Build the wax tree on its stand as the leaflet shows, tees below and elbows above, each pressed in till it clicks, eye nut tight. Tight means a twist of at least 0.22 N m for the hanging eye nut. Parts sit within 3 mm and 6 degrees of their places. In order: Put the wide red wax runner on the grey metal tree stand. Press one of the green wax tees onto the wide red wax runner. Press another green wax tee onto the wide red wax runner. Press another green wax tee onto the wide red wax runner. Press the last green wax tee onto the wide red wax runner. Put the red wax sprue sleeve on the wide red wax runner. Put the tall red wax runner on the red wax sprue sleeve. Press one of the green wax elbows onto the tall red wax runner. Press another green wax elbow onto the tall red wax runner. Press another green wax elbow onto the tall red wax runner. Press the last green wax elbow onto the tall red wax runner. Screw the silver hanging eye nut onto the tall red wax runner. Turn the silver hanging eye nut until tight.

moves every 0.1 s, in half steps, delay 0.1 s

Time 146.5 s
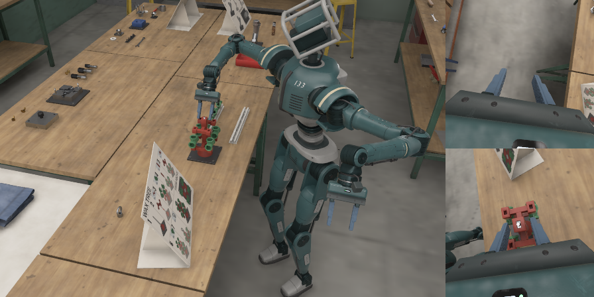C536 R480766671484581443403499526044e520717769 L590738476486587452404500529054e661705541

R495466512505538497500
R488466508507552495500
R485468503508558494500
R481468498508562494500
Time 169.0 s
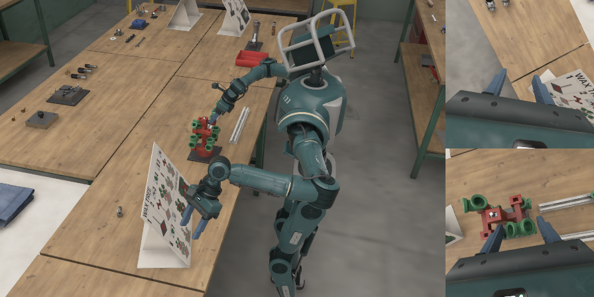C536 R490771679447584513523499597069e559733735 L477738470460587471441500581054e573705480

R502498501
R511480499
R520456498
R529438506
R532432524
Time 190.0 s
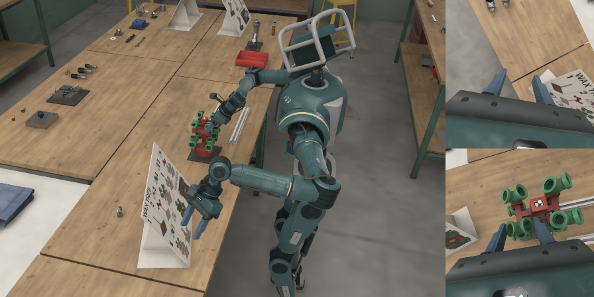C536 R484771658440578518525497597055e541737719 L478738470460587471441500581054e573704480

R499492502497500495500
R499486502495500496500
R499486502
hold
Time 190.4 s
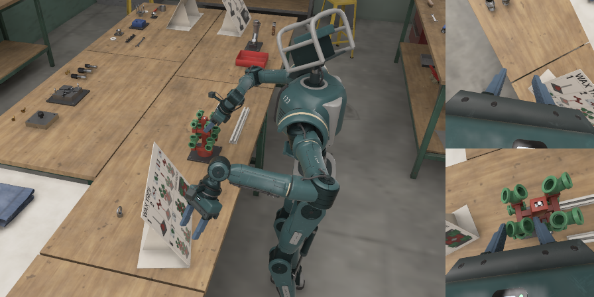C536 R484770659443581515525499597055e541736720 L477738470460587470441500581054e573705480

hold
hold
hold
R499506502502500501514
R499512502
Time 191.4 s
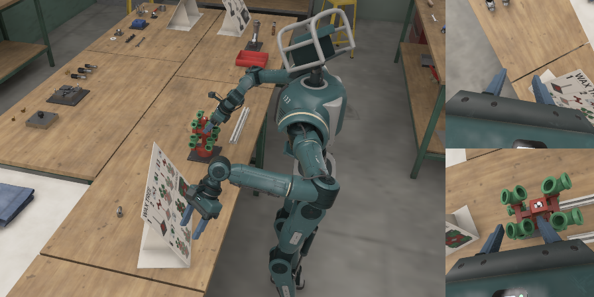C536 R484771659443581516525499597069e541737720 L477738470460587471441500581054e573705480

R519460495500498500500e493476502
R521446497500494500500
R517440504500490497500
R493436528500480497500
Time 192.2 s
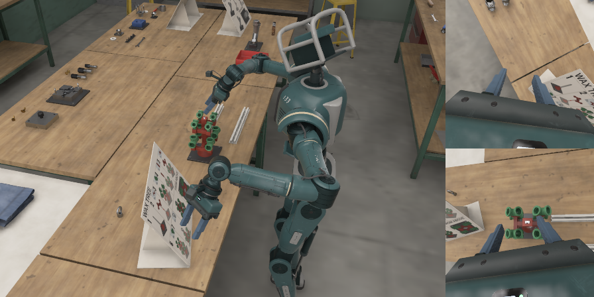C536 R482750668443582502503500600069e547725729 L477738470460587470441500581054e573704480

hold
hold
hold
hold
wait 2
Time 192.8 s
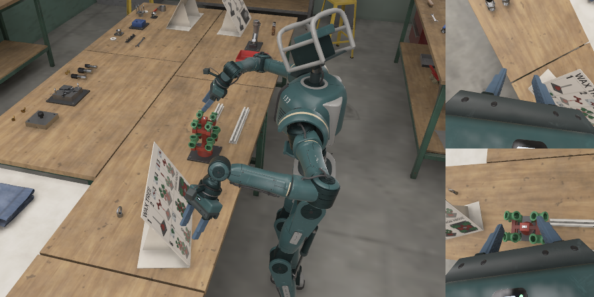C536 R480749669443582501501500600069e549724731 L477738470460587470441500581054e573704480

R500502500
hold
R500502500
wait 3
B499502495
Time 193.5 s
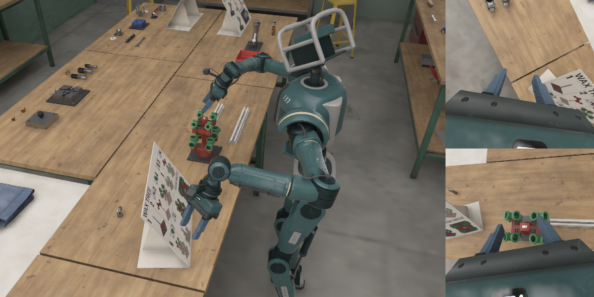C536 R480749669443582501501500600069e549725731 L477738470460587471441500581054e573704480

B498506486
B497511476
B496515466
B495519457
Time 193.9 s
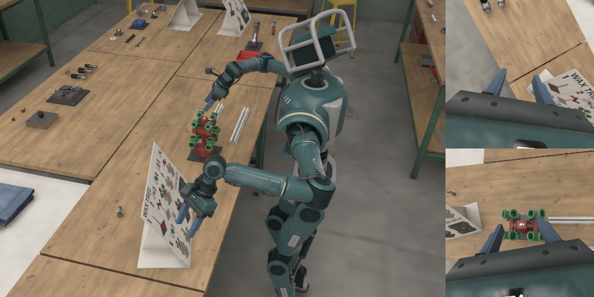C536 R483749671443582503505500600069e554725730 L472737472459587472444500583054e568704478

B494523449
B493527442
B493530435
B493532429
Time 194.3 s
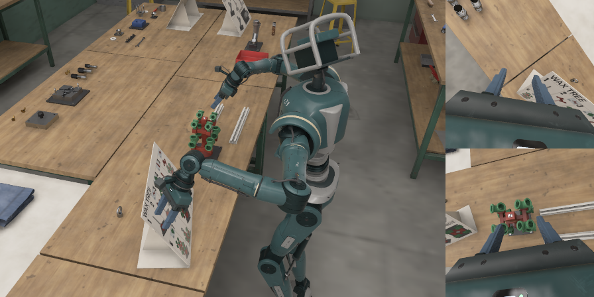C536 R494749678444582511520500598069e573725725 L453737482455587479457500590054e548704474

B492533425
B492534423
B492535422
R498500499 B492536421
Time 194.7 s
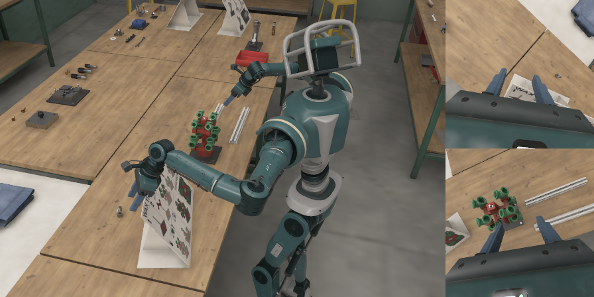C536 R509749683447582522539500592069e599725712 L430738500452587488476500597054e518704473

B492535422
B492534425
B493532429
B493530433
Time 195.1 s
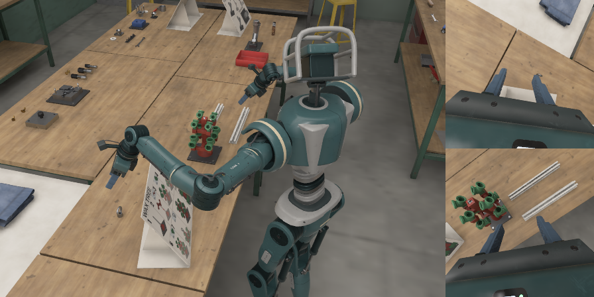C536 R530749685455582536562500579069e622725692 L406738529450587501502500600054e488704479

B493528439
B494525445
B495520454
B496516463
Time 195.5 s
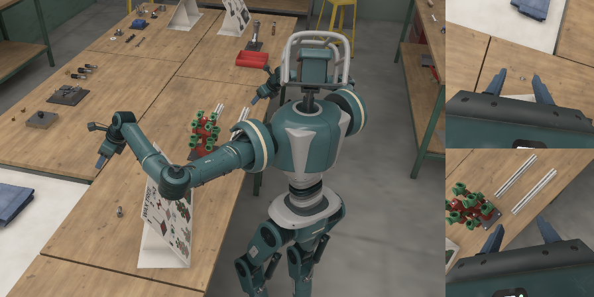C536 R545749684462582544575500566069e637725673 L394738554451587511521500598054e464704489

B497512472
B497508481
B498504492
hold
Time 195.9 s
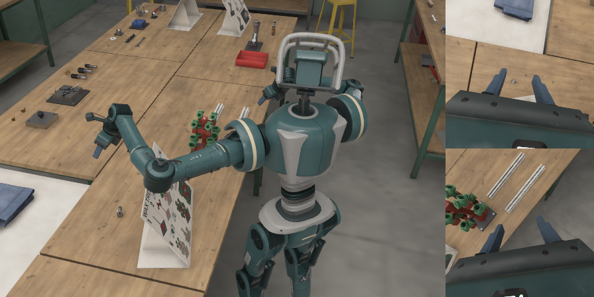C536 R552749682466582547581500559069e643725663 L390738566452587515530500596054e454704496

hold
hold
hold
hold
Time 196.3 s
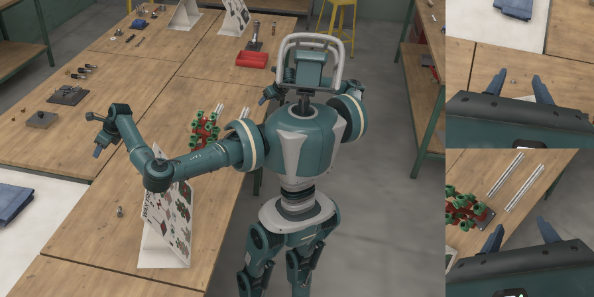C536 R553749682467582547581500558069e643725662 L390738567452587515530500595054e454704495

L503522500498500496500
L507550498496500489500
L510584498495500481500
L513608497493500476500
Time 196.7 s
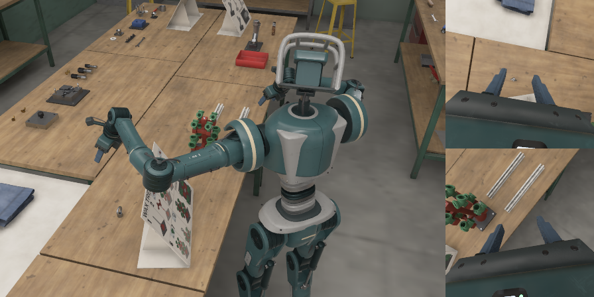C536 R553749682467582547581500558069e643725662 L391745567457589514530500595054e454704496

L515620497492500475500
L518620497492498472500
L519620495492498472500
L518622497493500474500
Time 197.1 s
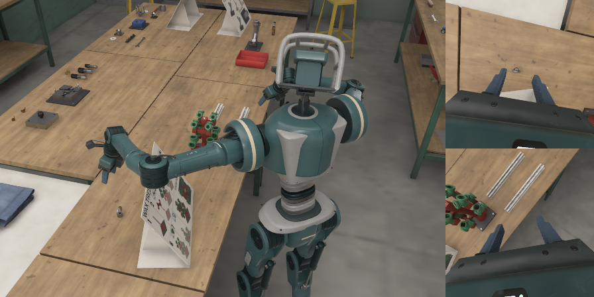C536 R552749682467582547581500558069e643725662 L394768566474596508529500596054e450705500

L517620496493500474500
L517614496492498475500
L513588497492500481500
L510560498496500486500
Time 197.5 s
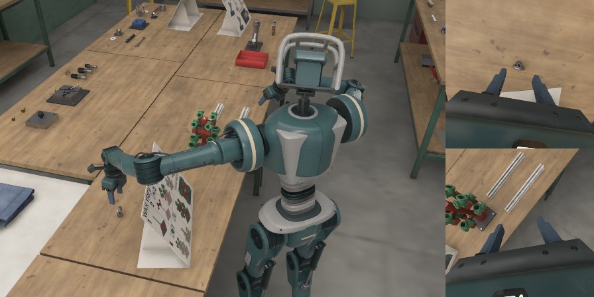C536 R552749682467582547581500558069e643725662 L398797565496600501529500596054e445710510

L506528499
hold
L500498500500500500500
hold
L500500500
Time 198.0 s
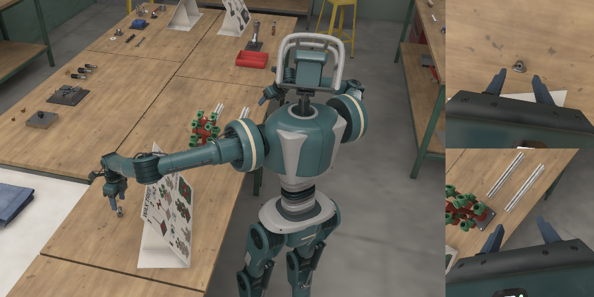C536 R553749682467582547581500558069e643725662 L399802565500600500528500596054e443714514

hold
hold
L500512500
L500526500500498500500
L500538500
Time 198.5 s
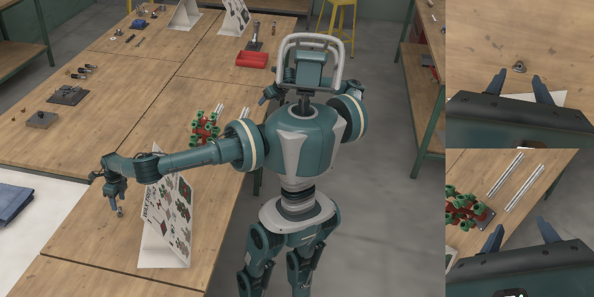C536 R553749682467582547581500558069e643725662 L399803565500600500528500596054e443714514

L500542500498498499500
L500540500
L500532500500500500500
L500516500
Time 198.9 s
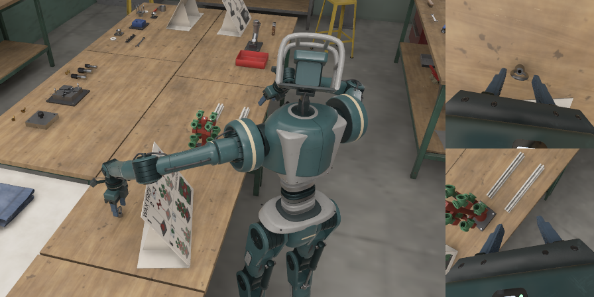C536 R552749682467582547581500558069e643725662 L399812565501600499527501596054e442717518

hold
L500500500
hold
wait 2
L500500500500500500460
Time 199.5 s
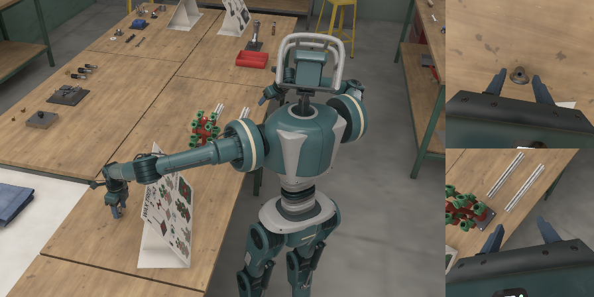C536 R552749682467582547581500558069e643725662 L399814564500600500527500596054e442718518

L500500500500500500460
L500500500500500500460
L500500500500500500460
hold
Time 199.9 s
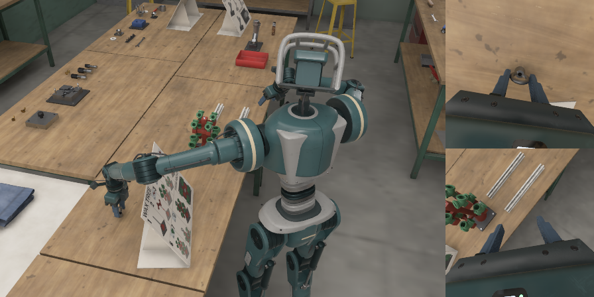C536 R552749682467582547581500558069e643725662 L399814564500600500527500596038e442718518

hold
L500486500
L500462500
L502436517500494500500
L504416542500488500500
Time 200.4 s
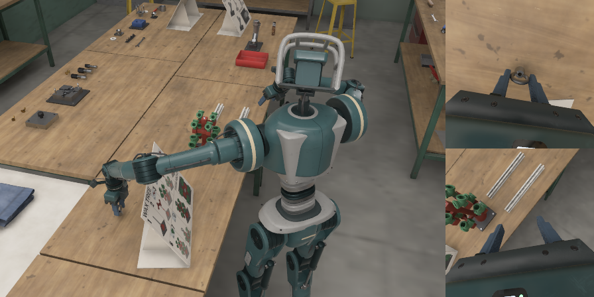C536 R552749682467582547581500558069e643725662 L399810565500600500527500596038e442716517

L510410567500484500500
L511412584500480500500
L516420594500480500500
L519426596500480500500e484506551
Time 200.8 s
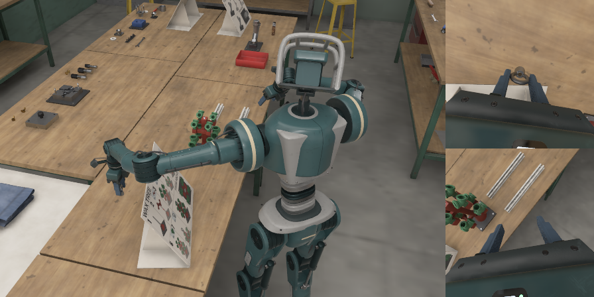C536 R552749682467582547581500558069e643725662 L401791578500600500516500599038e441715518

L527430597500480500500
L531430598501480498500
L537436600501480498500
L543440600500480500500
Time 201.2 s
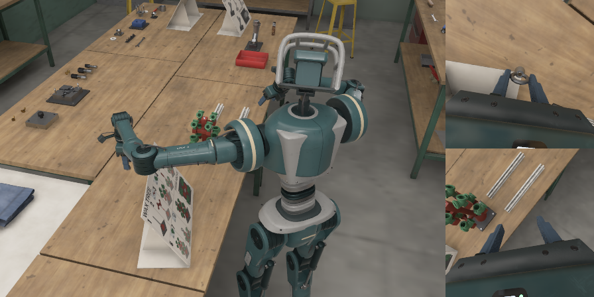C536 R552749682467582547581500558069e643725662 L406775599500600500500500600038e438717531

L551444599500478500500
L558448594500478500500
L565452592500478500500
L573456591500478500500
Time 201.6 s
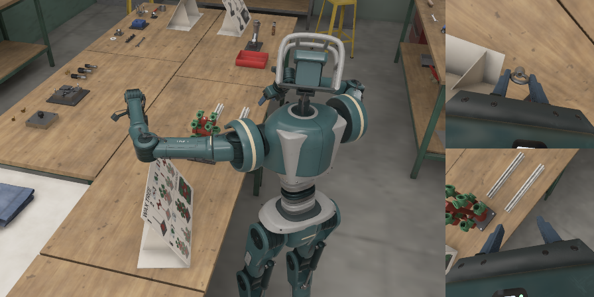C536 R552749682467582547581500558069e643725662 L417763621500600500484500599038e438716549

L582464586500476500500
L589470581501476498500e517484574
L596476576501476498500
L599484571500476500500
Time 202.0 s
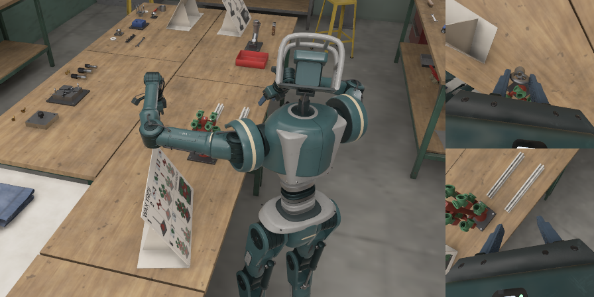C536 R552749682467582547581500558069e643725662 L435754639500600500467500594038e441714566

L603492567500476500500
L606496563501474498500
L606500563501474498500
L604506565500474500500
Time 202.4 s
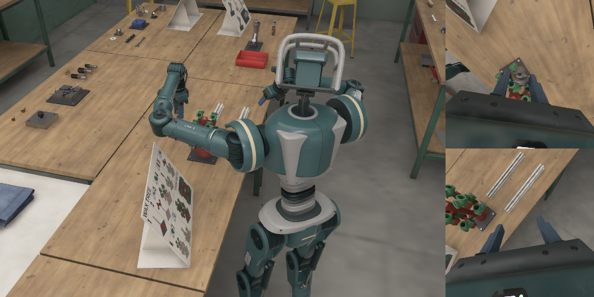C536 R552749682467582547581500558069e643725662 L458752654499600500449500586038e448713581

L600508564500474500500
L590508561500476500500
L564506548501482498500
L535504526
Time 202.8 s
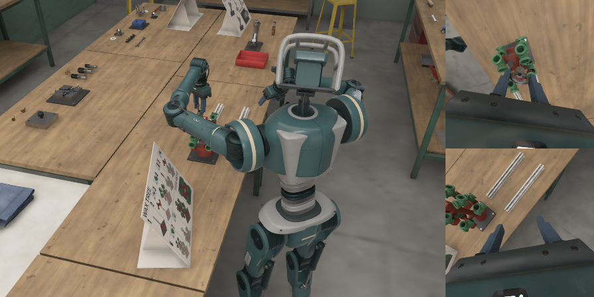C536 R553749682467582547581500558069e643725662 L477753666499600500435500576038e460713597

L512502510501496498500
L503502503500498500500
hold
hold
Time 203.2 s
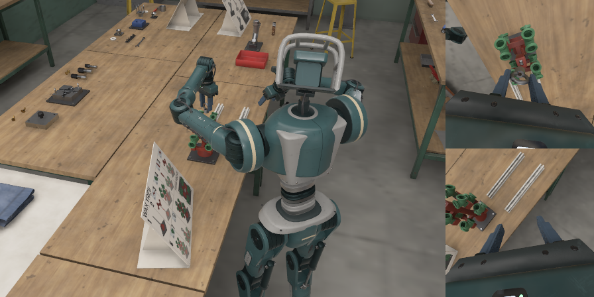C536 R552749682467582547581500558069e643725662 L484754672500600500430500572038e464713601

hold
hold
L493506496
L488514493
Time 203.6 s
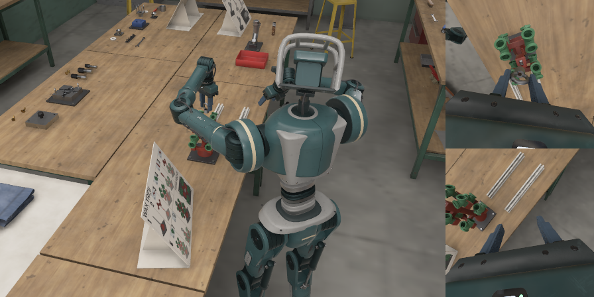C536 R552749682467582547581500558069e643725662 L484754672500600500430500572038e464713601

L489520491
L494522495
L498518499
L500512500
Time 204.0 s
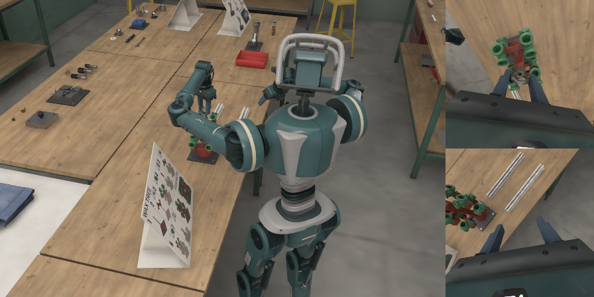C536 R552749682467582547581500558069e643725662 L482759670500600500430500572038e462715599

L500508500
L500506500500508500500
L500504500500548500500
L500504500500590500500
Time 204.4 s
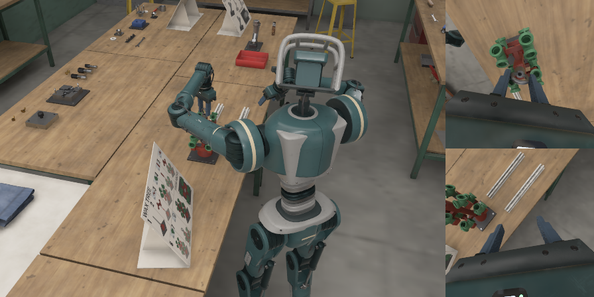C536 R553749682467582547581500558069e643725662 L482760670500600500436500577038e462716599

L499504502500608500500
L499504502502612501500
L499504502502614501500
L499504502500614500500
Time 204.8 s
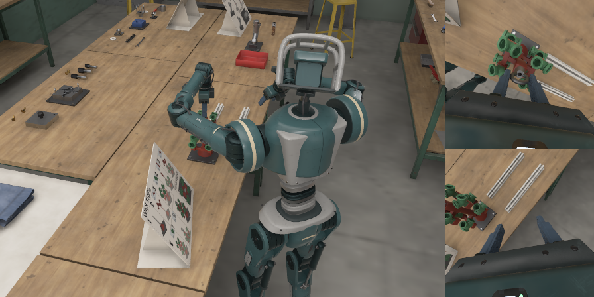C536 R553749682467582547581500558069e643725662 L482760670500600500511500599038e462715599

L499504502502614501500
L497504503502614501500
L497504503500614500500
L499504504500614500500
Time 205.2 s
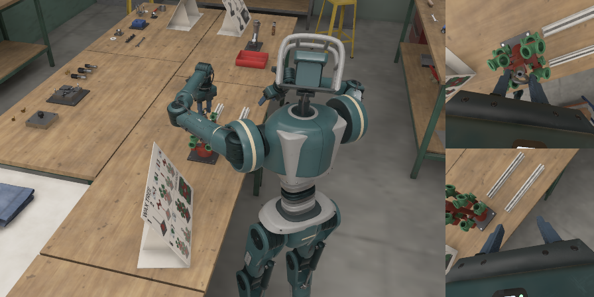C536 R553749682467582547581500558069e643725662 L482760670500600500575501566038e461715598

L499504504500614500500
L499504504502614501500
L499504504502614501500
L501504506500614500500
